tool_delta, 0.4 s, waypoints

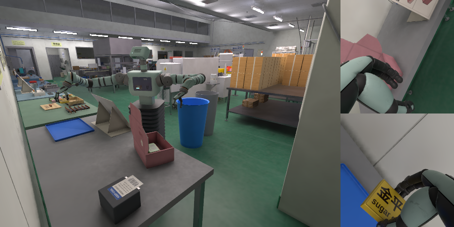R -836 304 1264, -2 100 -2, -62 -3 -79, 49, tips 13 6 104, 17 67 105, 4 68 105. L 56 347 1216, 8 98 -15, 88 0 47, 34, tips 13 -16 104, 18 -63 105, 3 -62 105. Base. Camera 545, 0 31 95, 100 1 0

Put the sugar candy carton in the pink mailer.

R565469440500501476485t502528495i500483497m500492498 L500500500i500501500m500500500 B500500500
